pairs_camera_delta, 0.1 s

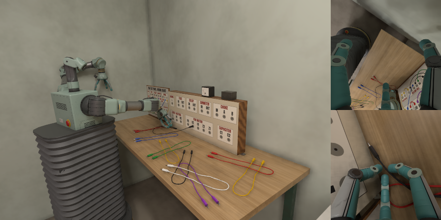R 33 133 1529, 54 84 -4, -71 48 51, 16, tips 0 -17 147, 14 5 145, -14 6 145. L -556 -190 1673, 5 95 30, -5 -30 95, 142, tips 0 82 147, 71 -41 147, -71 -41 147. Base. Camera 1330, -6 -97 -24

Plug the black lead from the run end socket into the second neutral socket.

R: position x=+1 y=+8 z=+2 rotation rx=-0.3 ry=+0.1 rz=+0.1 grip=+4 thumb thumb_x=+0 thumb_y=-1 thumb_z=+0 index index_x=+0 index_y=+5 index_z=+2 middle middle_x=-2 middle_y=+6 middle_z=+3 | L: position x=-1 y=+0 z=+3 rotation rx=-0.1 ry=+0.1 rz=+0.0 | base forward=+0 left=+0 turn_left=+0.0
